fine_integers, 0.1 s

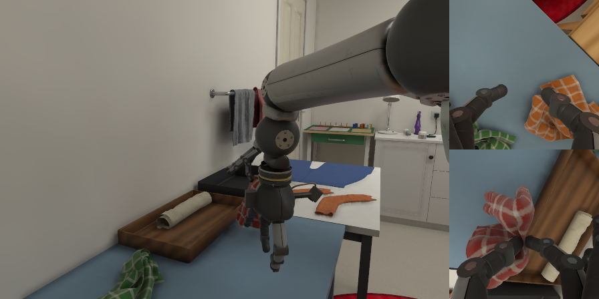R 609 -3 178, 30 24 -92, 77 50 38, 0, tips 0 -10 144, 23 85 142, 0 7 146, -23 83 143. L 450 332 137, 5 -6 -100, -57 82 -7, 40, tips 0 30 145, 23 -103 129, 0 -28 147, -23 -102 129. Camera 283 869 448, 43 -88 -19, -90 -44 0
60924,-268,17826,13889,25840,5391,0,0,-985,14406,2303,8495,14244,0,747,14572,-2303,8343,14343,44969,33233,13714,-9403,29685,-1091,4036,0,2992,14489,2303,-10253,12931,0,-2814,14669,-2303,-10246,12881

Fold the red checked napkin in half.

61958,-337,17495,15143,24414,6148,0,0,-175,14081,2303,8484,14251,0,-655,13936,-2303,8838,13993,44969,33248,13707,-9401,29686,-1093,4062,0,2972,14491,2303,-10257,12950,0,-2916,14659,-2303,-10253,12873
